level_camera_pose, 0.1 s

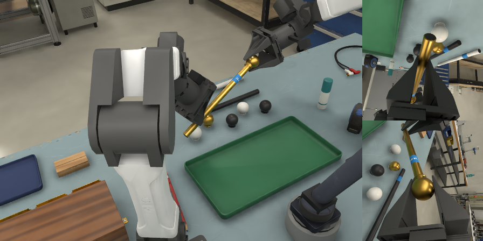R 149 438 754, -90 33 -27, -37 -92 12, 32. L 3 522 631, 47 77 44, -65 -4 76, 15. Camera 614, -4 63 77, 100 7 0
R537610439410533473463408512032 L501630408547577544435496576015

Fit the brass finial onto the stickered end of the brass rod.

R537609438410533472463408511022 L501630409547576545435495576005
